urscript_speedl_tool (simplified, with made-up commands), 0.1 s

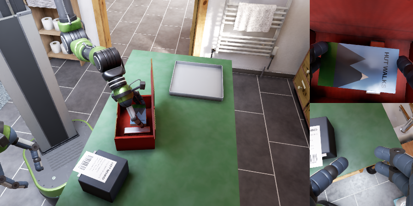R -315 541 296, 53 79 -31, -45 -5 -89, 34, tips 0 -26 145, 12 25 147, -12 25 147. L -56 654 613, 45 89 6, 7 3 -100, 94, tips 0 55 146, 12 -51 147, -12 -59 146. Base. Camera 737, 0 70 71, 100 0 0

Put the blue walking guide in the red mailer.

right: speedl(in_tool([0.000, 0.000, 0.000, 0.00, 0.00, 0.00]), a=5)
right: rq_move(185)
right: set_thumb([0.000, 0.000, 0.000])
right: set_index([0.000, 0.000, 0.000])
right: set_middle([0.000, 0.000, 0.000])
left: speedl(in_tool([-0.031, 0.007, 0.074, 0.00, 0.00, 0.00]), a=5)
left: rq_move(95)
left: set_thumb([0.000, 0.000, 0.000])
left: set_index([0.000, 0.000, 0.000])
left: set_middle([0.000, 0.000, 0.000])
set_base([0.000, 0.000, 0.00])
